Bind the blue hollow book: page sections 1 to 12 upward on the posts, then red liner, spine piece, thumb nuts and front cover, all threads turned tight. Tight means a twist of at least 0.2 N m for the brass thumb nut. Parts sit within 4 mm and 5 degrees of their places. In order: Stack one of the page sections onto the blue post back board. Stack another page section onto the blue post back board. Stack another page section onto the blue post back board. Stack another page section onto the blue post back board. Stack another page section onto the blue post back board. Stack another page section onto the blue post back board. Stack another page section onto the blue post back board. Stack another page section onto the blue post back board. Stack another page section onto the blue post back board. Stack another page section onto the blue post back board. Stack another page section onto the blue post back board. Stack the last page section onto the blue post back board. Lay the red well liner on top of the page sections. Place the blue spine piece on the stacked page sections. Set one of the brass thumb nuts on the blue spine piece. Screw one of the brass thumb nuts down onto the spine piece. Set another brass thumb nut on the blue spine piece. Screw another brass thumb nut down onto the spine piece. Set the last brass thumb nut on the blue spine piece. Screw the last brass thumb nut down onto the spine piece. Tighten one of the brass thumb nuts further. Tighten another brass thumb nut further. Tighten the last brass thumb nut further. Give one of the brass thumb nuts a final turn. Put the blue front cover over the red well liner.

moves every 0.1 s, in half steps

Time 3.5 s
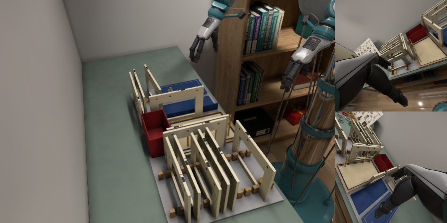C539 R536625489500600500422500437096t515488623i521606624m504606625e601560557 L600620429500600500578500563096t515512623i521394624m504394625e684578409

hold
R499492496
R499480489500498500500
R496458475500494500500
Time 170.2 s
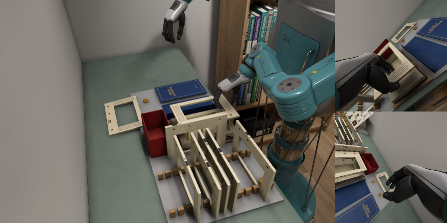C539 R507611497500600500424500434020t515530625i524564626m506564625e556569579 L552659451496600496596504526029t515475624i523431625m506431625e580606387

L500538500
L500550500e506516506
L502554501
L500550500t500487497i500506498m500508497
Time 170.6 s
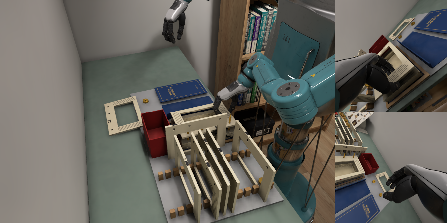C539 R507611497500600500424500435020t515530625i524564626m506564625e556569579 L552670451497600496596504526029t515475624i523431625m506431625e582609387

L500538500t500496499i500502499m500503499
L500522500t500501500i500499500m500499500
L500508500t500501500i500499500m500499500
Lt500501500i500498500m500498500
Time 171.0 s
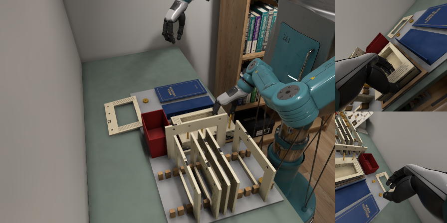C539 R507611497500600500424500434020t515530625i524564626m506564625e556569579 L552674451496600496596505526033t515477624i523429625m506430626e583612388

Lt500502500i500497500m500498500
Lt500506500i500494500m500494500
hold
hold
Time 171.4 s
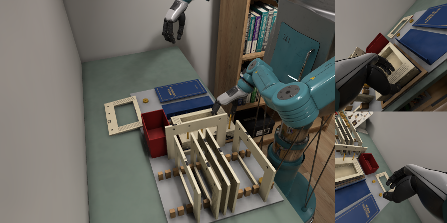C539 R507611497500600500424500434020t515530625i524564626m506564625e556569579 L552674451496600496596505526043t515482624i524424625m507424626e583612388

L500490500
L500474500
L500450500e487474496
L498430499e483464495
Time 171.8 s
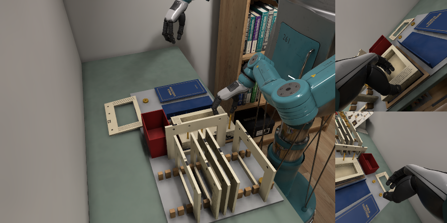C539 R507611497500600500424500435020t515530625i524564626m506564625e556569579 L552669451496600496596505526045t515483624i524423625m507423626e582610387

L500412500e483458495
L500400500e482454497
L500396500e482448499
L498400499e477424499
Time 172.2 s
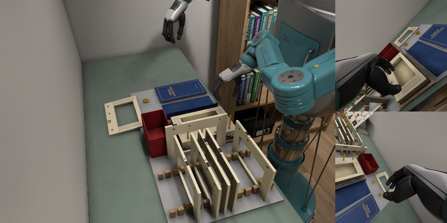C539 R507611497500600500424500434020t515530625i524564626m506564625e556569579 L552646451496600497596505526045t515483624i524423625m507423626e578600386

L495414490e480406492
L486434477t500497500i500502500m500504499e492410479
L475462453t500492500i500508500m500509499e513442452
L463486428501500498500t500488500i500511500m500512499e531474432
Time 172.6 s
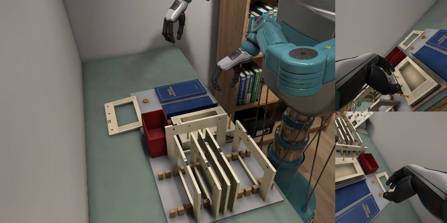C539 R507611497500600500424500434020t515530625i524564626m506564625e556569579 L548634444496600496596505526035t515478624i524428625m507429625e577583381

L455500413t500489500i500511500m500510500e543490421
L451502408502500499500t500497500i500504500m500504500e549490423
L451502408t500498500i500504500m500502500e551490428
L451502406t500501500i501500500e550490440
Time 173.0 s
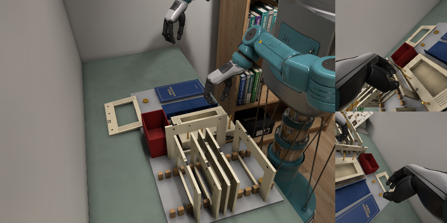C539 R507611497500600500424500435020t515530625i524564626m506564625e556569579 L538634425498600497596503526021t515472624i524436625m506436625e586581365

L449500405500498500500t501494498i500503499m500503499e550496444
L451500406502498499500t500498500i500501500m500501500e544496457
L451502408t500495499i499502499m500502499
L451502408t499502501i500500501m500499501
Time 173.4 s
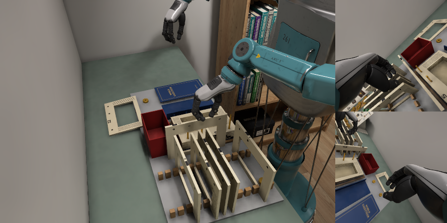C539 R507611497500600500424500434020t515530625i524564626m506564625e556569579 L527635405499600498596502527015t515468623i523438624m506438624e596579355

L451502406500500500500t500499500m500501500
L453500406502500499500t501493498i500503499m500504499
L451500408t500499500i500501500m500501500
L452504410t500502501i500499500m500498501
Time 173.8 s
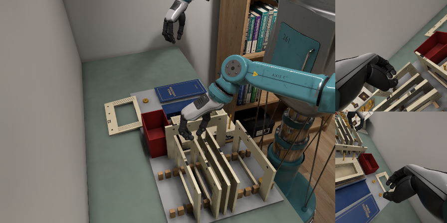C539 R507611497500600500424500435020t515530625i524564626m506564625e556569579 L518635387500600500596500527010t516464623i524439624m506440624e601580351

L461514423500498500500e502502499
L470524441e498504501
L481532465
L492538485
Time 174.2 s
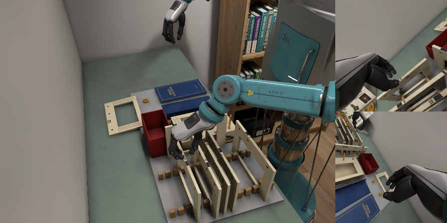C539 R507611497500600500424500435020t515530625i524564626m506564625e556569579 L511640374500600500596500528016t515469624i524437625m507437625e601581351

L499530498
L500516500
L500506500
hold
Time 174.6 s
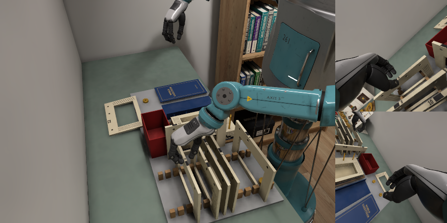C539 R507611497500600500424500434020t515530625i524564626m506564625e556569579 L511643374500600500596500528016t515469624i524437625m507437625e601583351

hold
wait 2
Rt500496500i500504500m500504500 L500504500
Rt500490500i500509500m500509500 L500510500
Rt500488500i500512500m500512500 L499514502
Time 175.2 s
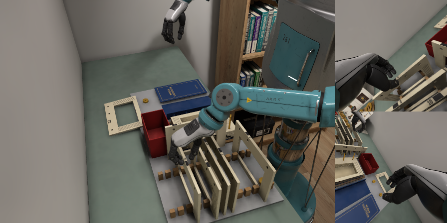C539 R507611497500600500424500434031t515524625i524570626m506570625e556569579 L511645374500600500596500528016t515469624i524437625m507437625e601584351

L499516502
L500516500
L500516500
L500514500
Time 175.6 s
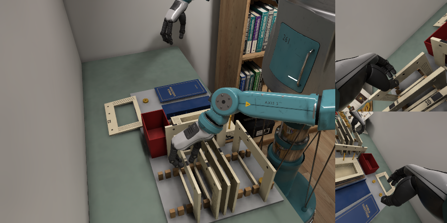C539 R507611497500600500424500434045t515517625i524577626m506577625e556569579 L511648374500600500596500528016t515469624i524437625m507437625e601585352

L500512500
L500508500
hold
hold
Lt500498500i500502500m500503500
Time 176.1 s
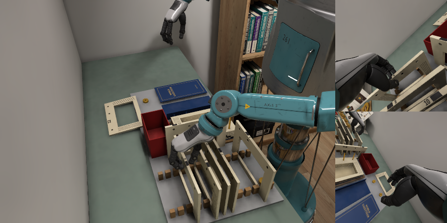C539 R507611497500600500424500434045t515517625i524577626m506577625e556569579 L511650374500600500596500528016t515469624i524437625m507437625e600586352

Lt500495500i500504500m500505500
Li500504500m500505500
L500502500t500496500i500505500m500505500
Lt500496500i500505500m500505500
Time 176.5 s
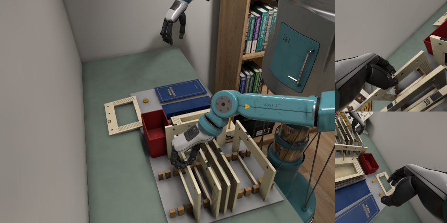C539 R507611497500600500424500434045t515517625i524577626m506577625e556569579 L511650374500600500596500528007t515464624i524442625m507443626e600586352

Lt500498500i500505500m500501500
L500500500t500501500i500505500
Lt500495498i499502499m500503498
Lt501487496i499504498m499507497
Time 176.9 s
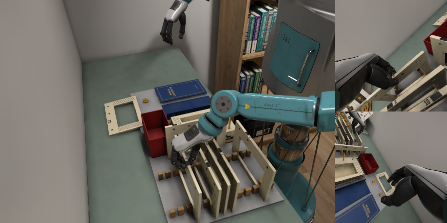C539 R507611497500600500424500434045t515517625i524577626m506577625e556569579 L511650374500600500596500528005t515464624i524445626m507444625e600586352

Lt502480493i498506497m499509496
Lt502481493i498508497m499509496
hold
R501500498498500499500 Lm499510496
R503502490495504496500
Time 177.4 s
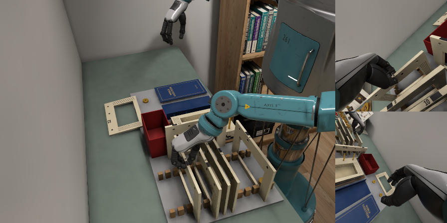C539 R507611496500600499424500435045t515517625i524577626m506577625e556569579 L511650374500600500596500528003t515462624i523444625m506445625e600587352

R505504483490508493500
R511504470485512487500
R516506461480516483500
R518508455476520482500 L500498500
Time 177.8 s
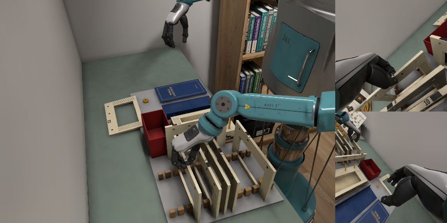C539 R510612489509599487418500443045t515517625i524577626m506577625e554570577 L511650374500600500596500528003t515462624i523445625m506445626e600587352

R518508453474520484500 L500494500
R520508454473520486500 L500480500
R520508454473520486500 L500464500
R520510454473520486500 L500444500
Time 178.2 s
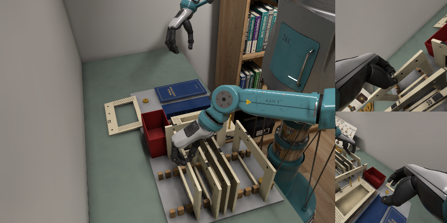C539 R514613478517593466410500456045t515517625i524577626m506577625e553573575 L511645374500600500596501528003t515462624i523445625m506445626e601585351

R520510454472520487500e494512492 L500428500e504462495
R520510454470522489500e494514494 L500414500e503456497
R522510455470522489500 L500408500e503456497
R522512455470520489500 L499406502e502458499
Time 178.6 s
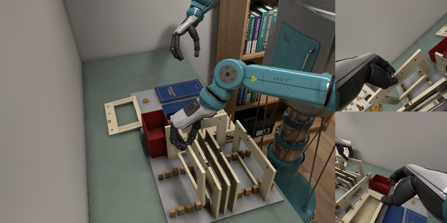C539 R519615467517581445404500470045t515517625i524577626m506577625e551577573 L511627374499600500596501528003t516462624i523444626m506445626e602577350

R522510455469520491500 L500404500
R522510455469520493500 L500404500
R523510453470522495500 L499408502t501483493m500509495
R523512453470522495500 L500416508501494498500
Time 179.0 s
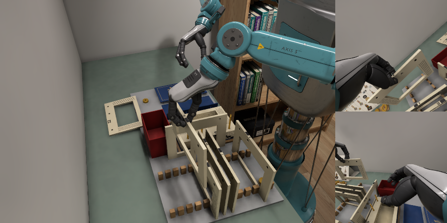C539 R523617458512569428401500483045t515517625i524577626m506577625e549585570 L511609374499600500596501528003t516462624i523444626m506445626e601569351

R523512453468520496500 L497432516501488498500
R523512453468520496500e495568463 L496460526500480500500
R523510453469522499500e496570453 L497486537500472500500e476478524
R523510451468522501500e502576446 L497502543500466500500
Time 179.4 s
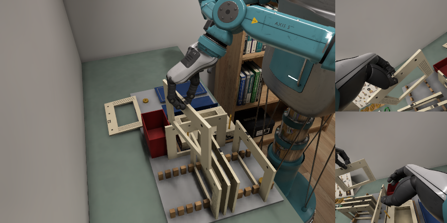C539 R528618446500548412400500500045t515517625i524577626m506577625e547599561 L511600381500600500590500544003t516462624i523444626m506445625e597563355

R523512451468520501500e509582442 L496502547498464499500
R525512451468520503500 L496504549498462499500
R525512451468522503500 L496504549500462500500
R524510449469522505500e549600429 L496502549500464500500
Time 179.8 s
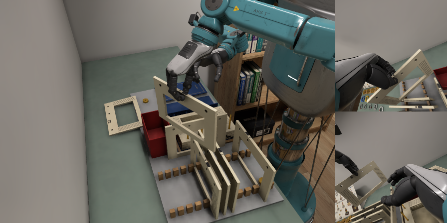C539 R532620435485526405401500516045t515517625i524577626m506577625e551617548 L510601391500600500574500567003t516462624i523444626m506445625e589561364

R524512449469520507500e566602428 L498502547500464500500
R524512449470520508500e575594427 L498502547500462500500t500483494i499509496
R521510446473520506500e576578421 L496504549500462500500
R507508435477516506500e565554417 L496504549500464500500
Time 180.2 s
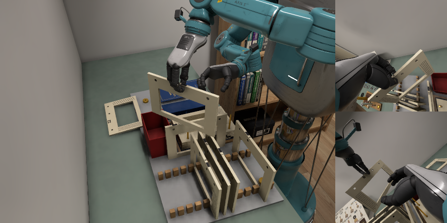C539 R536622423471505405404500529045t515517625i524577626m506577625e565637532 L509601401500600500553500585003t515463624i524445625m506445625e581560376

R495506427486510506500 L496504547498466499500
R488504436493504502500 L497502539498470499500
R487500452498502501500 L496502532500474500500e482490551
R493500475 L499502523500484500500e492486533
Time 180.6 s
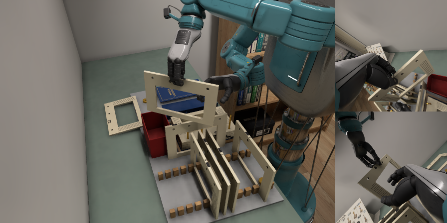C539 R533622411467500406406500533045t515517625i524577626m506577625e571640518 L508602409500600500534500594003t515463624i524445625m506445625e576559388

R499498491 L499498510499492502500e497490516
Le501492504
L500500500
hold
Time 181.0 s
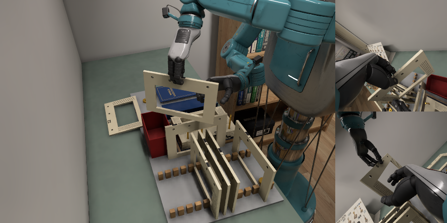C539 R533622411467500406406500533045t515517625i524577626m506577625e571639517 L508602410500600500532500595003t515463624i524445625m506445625e575557390

hold
hold
R497502495
R493502488501498502500
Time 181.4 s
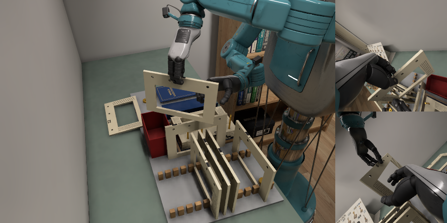C539 R533622410467500406406500533045t515517625i524577626m506577625e571639516 L508602410500600500533500595003t515463624i524445625m506445625e575557390

R490504478503498503500 L500500500
R488504471505498506500
R491504476
R494502486501500502500
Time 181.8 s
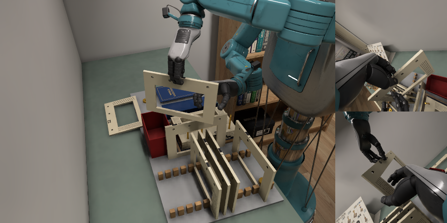C539 R531623405469501405405496531045t515517625i524577626m506577625e570638513 L508602410500600500533500595003t515463624i524445625m506445625e575557390

hold
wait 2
Rt500508500i500493500m500494500
Rt500514500i500487500m500489500
Rt500514500i500486500m500488500
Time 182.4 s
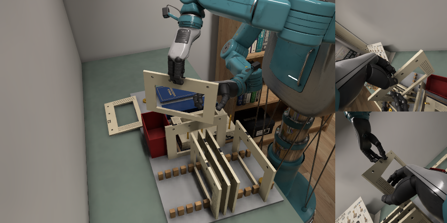C539 R531623405468501405405495532038t515521625i524573626m506574626e570638512 L508602410500600500533500595003t515463624i524445625m506445625e575557390

Rt500502500i499495500m500488500
Rt501508497i499495498m500499498
Rt502516495i498493497m500497497 Lt502482493i498507497
Rt502523493i499491497m500495496
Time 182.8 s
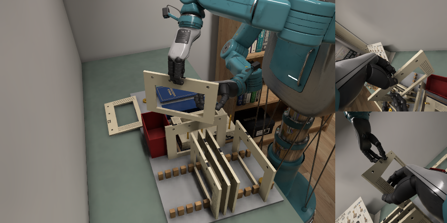C539 R531623405468501405405495532030t515524625i524569626m506569625e570638512 L508602410500600500533500595003t515463624i524445625m506445625e575557390

Rt502520494
Ri499488497m500492497
Ri498488497
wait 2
Lt501491498i499504499m500505498
Lt499500500i500501500m500501500
Lt500501500i500499500m500499500
Lt500501500i500498500m500498500
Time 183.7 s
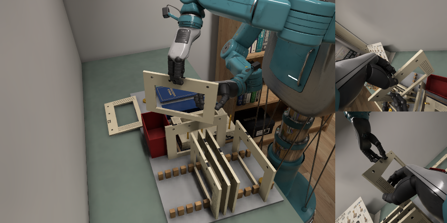C539 R531623405468501405405496532029t515525624i524569626m507569625e570638512 L508602410500600500533500595006t515465625i524444625m507444626e575557390

Lt500501499i500497499m500498499
Lt500502500i500497500m500497500
Lt500506500i500494500m500493500
Lt500505500
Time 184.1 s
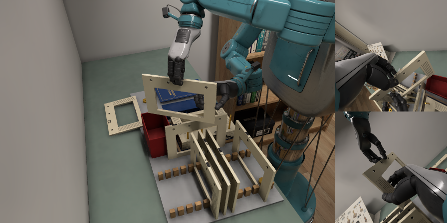C539 R531623405468501405405496532029t516525624i524569626m507569625e570638512 L508602410500600500533500595012t515467624i524440625m507440626e575557390

Rt500519495
hold
Li500499500
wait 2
L500496500
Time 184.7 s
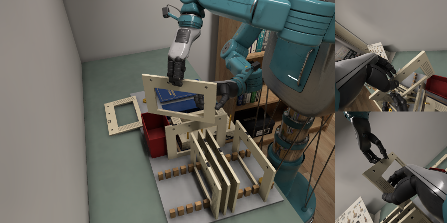C539 R531623405468501405405496532029t516525624i524569626m507569625e570638512 L508602410500600500533500595019t515470624i524436625m507436626e575557390

R500500500502500501500 L500482500
Rt499519495m499493498 L500462500
R503500505504498499500 L506460495500506500500
R506502514511496497500 L514474488501512498500e518474476
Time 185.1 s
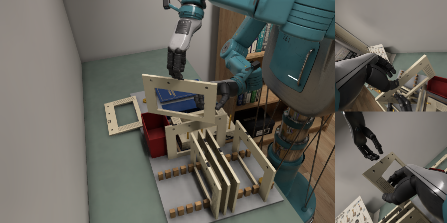C539 R531623406469504405405496531029t515525624i524569626m506569625e569638512 L509595409500600500535500594020t515470624i524436625m507436626e576554390

R508502523520492496500e477492528 L524494476501520498500e528474450
R512502531527490494500e468484536 L533512468500530500500
R515504534531488493500 L540522464500536500500
R517506534534488492500 L543524463500538500500
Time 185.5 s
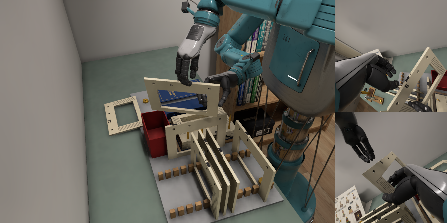C539 R534625412477525406403496523029t515525624i524569626m506569625e564635520 L516598402500600499555501583020t515470624i524436625m507436626e583552376

R514504536535488494500 L543524463502538501500
R514506538535488494500 L541524462502538499500
R514506536535488496500e465468525 L541524462501538498500
R514506536535486496500 L543524463501536498500
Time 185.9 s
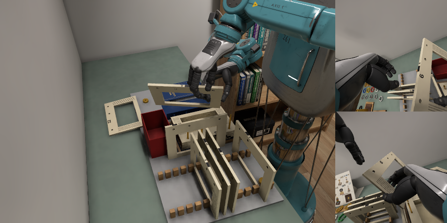C539 R538627420487549414401495513029t515525624i524569626m506569625e558630526 L525603395500600500576500564020t515470624i524436625m507436626e595555360

R516506536537486497500 L543524461500536500500
R517504534536488498500 L541524460500538500500
R517506534536488498500 L541522462500538500500
R515506534536488498500 L540522464501536498500
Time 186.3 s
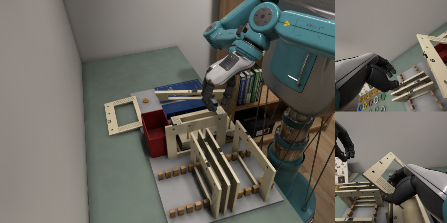C539 R541630428496570429400496502029t515525624i524569626m506569625e552624528 L534608386499600500591501541020t515470624i524436625m507436626e609561348

R515506534535488500500 L535520469501530498500
R515506534535488502500e475468499 L524514476500522500500
R515508534535486502500e478466497 L515508486500514500500
R517508534537486503500e481470494
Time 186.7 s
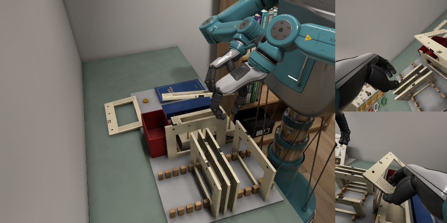C539 R545632436501586449400496491029t514525624i524569626m506569625e547618528 L539611382500600500596500527020t515470624i524436625m507436626e619565342

R517508532536488505500e485474489
R517508532534488506500
R517508532534488506500
R517508532536488507500
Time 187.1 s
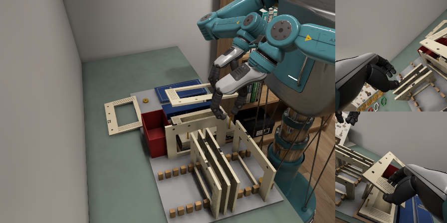C539 R549634444501596473402495481029t514525624i524569626m506569625e545613526 L539611382500600500596500527020t515470624i524436625m507436626e620565342

R516510530534488506500e487472481
R517512528531488507500e482464484 L500500500
R514520523525492508500e482464490
R508532515517494505500e489472495 L500500500
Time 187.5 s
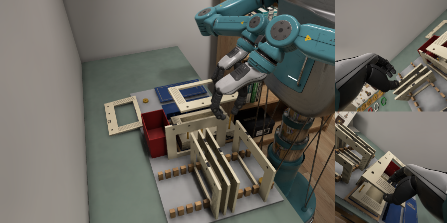C539 R552638451497600493404495473028t513526624i524569626m506570625e542606523 L539611382500600500596500527020t515470624i524436625m507436626e620565342

R504544507e495488503
R501554504e503508509
R499554502500500500500
R500550500
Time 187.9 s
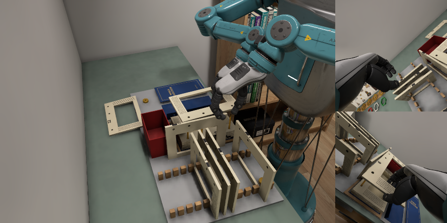C539 R552649452497600496404496472028t513526624i524569626m506570625e542607524 L539611382500600500596500527020t515470624i524436625m507436626e620565342

R500538500
R500524500
R500510500
hold
